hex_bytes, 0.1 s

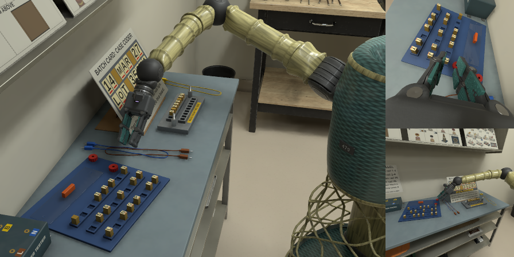R -195 830 1282, -27 70 -67, -93 -1 37, 26. Base. Camera 939, 0 52 85, 100 -1 0

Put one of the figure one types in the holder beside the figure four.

8C180A8D57ED85781CC3D800800800
